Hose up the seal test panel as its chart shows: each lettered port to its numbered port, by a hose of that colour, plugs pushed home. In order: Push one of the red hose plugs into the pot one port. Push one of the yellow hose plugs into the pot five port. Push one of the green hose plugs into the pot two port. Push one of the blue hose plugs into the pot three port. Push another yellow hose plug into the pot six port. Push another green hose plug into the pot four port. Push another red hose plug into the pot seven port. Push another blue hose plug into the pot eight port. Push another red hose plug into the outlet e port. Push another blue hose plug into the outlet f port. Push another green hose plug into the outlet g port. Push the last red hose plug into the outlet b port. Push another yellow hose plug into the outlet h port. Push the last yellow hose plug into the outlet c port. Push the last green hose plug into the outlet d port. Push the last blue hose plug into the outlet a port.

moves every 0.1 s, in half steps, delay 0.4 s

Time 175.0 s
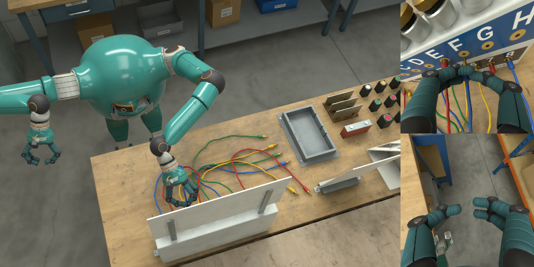C560 R360826404487582444402482496018t500482629i512517631m488517630e300803455 L493834366537565434410541489000t500512630i512503627m488487632e515786465

Lt500490493i500502499m500512494
Lt500488492i500504498m500514493
Lt500487491i500505497m500515492
Lt500484488i500507495m500517490
L506498490t500483487i500508494m500519489
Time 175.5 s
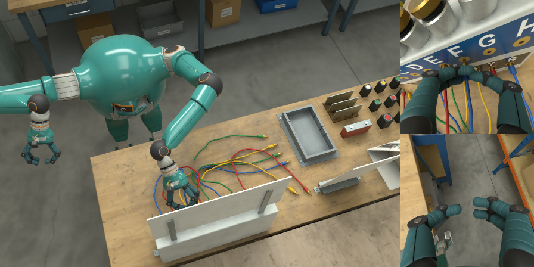C560 R360826405487582444402482496018t500482629i512517631m488517630e300803455 L493834363538565434410541489000t500511630i512503627m488487632e513788463

L508498482t500482486
L509500477i500508494m500520489
L509500479
L511500477
L511498477
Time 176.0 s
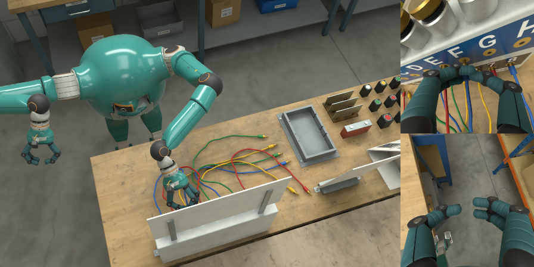C560 R360826405487582444402482496018t500482629i512517631m488517630e300803455 L494834362538565434410541489000t500511629i512504627m488486632e513788462

L511498479
L510496481
L510496481
L508498482
hold
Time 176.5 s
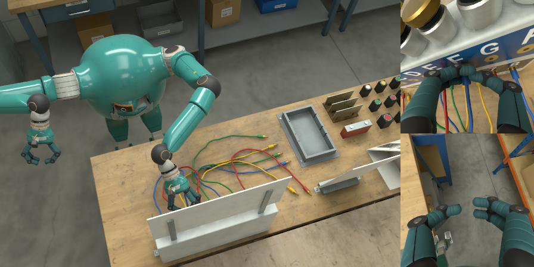C560 R360826405487582444402482496018t500482629i512517631m488517630e300803455 L495835360538566435410541489000t500511629i512505627m488487631e512789461

L509496485
hold
hold
L506498490t500491495i500504498m500511496
L503500497t500501500i500501500m500501500
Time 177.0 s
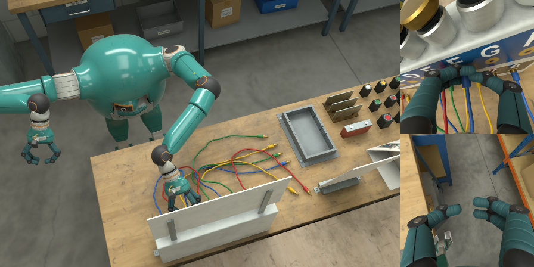C560 R360826405487582444402482496018t500482629i512517631m488517630e300803455 L495835359538566435410541489000t500510628i512506626m488487631e511790460

L501500498t500502500i500499500m500499500
L498500500t500503500i500497500m500497500
L495500512497506495500t500503500i500496500m500496500
L491500523496512491500t500507501i500487501m500493499
L493500529495516489500t500504501i500484502m500494499e520480524
L492500527495514489500i500484503m500498499
L496498516496508493500i500489503m500503500
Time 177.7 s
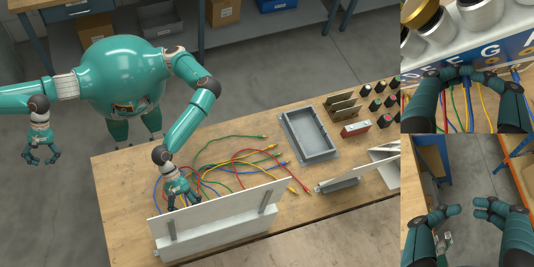C560 R360826404487582444402482496018t500482629i512517631m488517630e300803455 L495835359538565434410542489002t500513628i512504627m488484632e512790460

L499500504
Lm500503500
hold
Lt500495500i500504500m500504500
Li500505500m500505500
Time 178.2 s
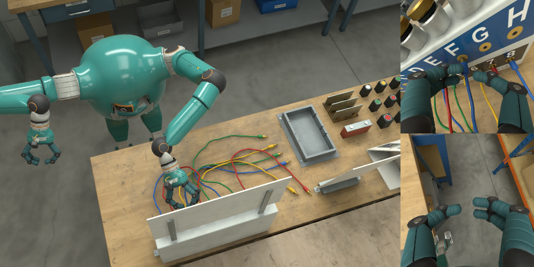C560 R360826404487582444402482496018t500482629i512517631m488517630e300803455 L493835365536558427413549496018t500518629i512485630m488481631e516786465

Li500505500m500505500
Lt500499500i500501500m500502500
Lt500497498i500503498m500504498
Lt500498500i500502500m500503500
Lt500497498i500504498m500504498
Lt500491495i500508496m500508496
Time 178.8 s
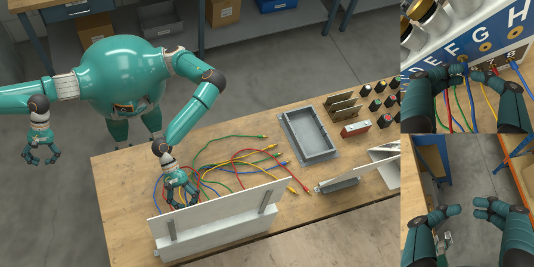C560 R360826404487582444402482496018t500482629i512517631m488517630e300803455 L493835365536559427413549496009t500513629i512488631m488487631e516786465

Lt500499500i500501500m500502500
Lt500502502i500497502m500499501
Lt500505504m500498502
Lm500498501
L500500498
L502500493t500499500
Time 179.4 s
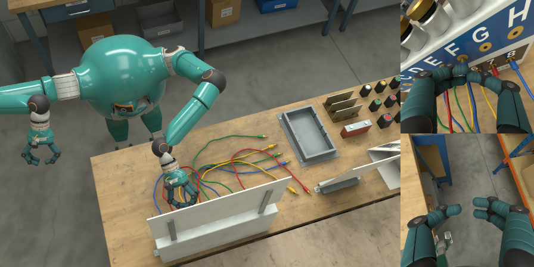C560 R360826404487582444402482496018t500482629i512517631m488517630e300803455 L493835365536559427413549496000t500508627i512494628m488491630e516786465

L503500489t500499499
L504498484
L508498482m500499502
L509500479
L511500477m500497503
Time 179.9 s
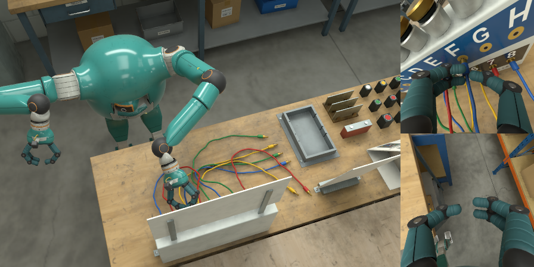C560 R360826404487582444402482496018t500482629i512517631m488517630e300803455 L493835364536559428413549496004t500512630i512490630m488490630e516786465

L510500475t500495498i500502499m500499503
L510502475m500499503
L511502477t500495498i500503499
hold
Lt500494497i500502499m500500503
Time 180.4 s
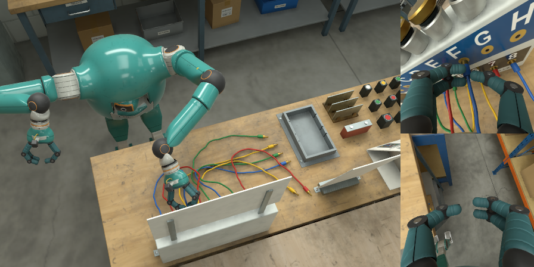C560 R360826405487582443402482496018t500482629i512517631m488517630e300803455 L494834363536559428413549496005t500513630i512490630m488492626e516787464

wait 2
L503500489t500496498i500498500m500498504
L503500495t500501499i500493501m500494505
L501500498t500505500i500490502m500491505
L502500500t500506500m500491505
Lm500489506
L502500501t500501500m500490505
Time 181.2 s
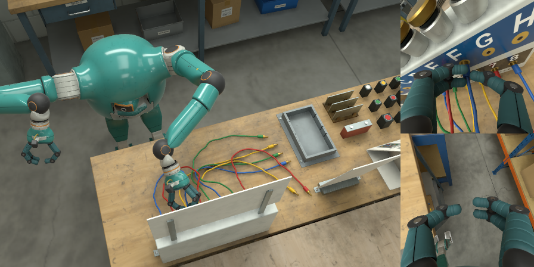C560 R360826405487582444402482496018t500482629i512517631m488517630e300803455 L494834362536559428413549496003t500513630i512493629m488492626e516787464

L496494517m500495503
L493484539500498500500m500501500
L499468554498488500500
L513460561497476503500m500502499
L535470565495468503500
